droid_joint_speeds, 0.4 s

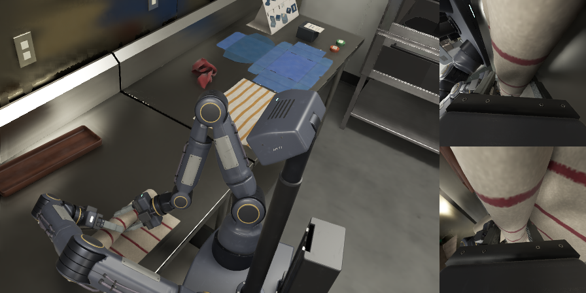R joints -12 32 -1 142 -3 -45 -87, 440 -68 44, 76 39 -53, -62 17 -76, 52. L joints -3 67 22 60 3 93 -65, 455 -27 44, -68 -41 -61, 71 -20 -67, 75. Torso joints 522. Base. Camera 5 654 1160, 15 -73 -67, -94 -31 12

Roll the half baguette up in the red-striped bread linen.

[-0.01, 0.06, -0.02, 0.03, -0.01, -0.16, -0.06, 0.55, -0.01, 0.05, 0.00, -0.06, 0.03, 0.08, 0.05, 0.37, 0.000, 0.000, 0.000, 0.000]
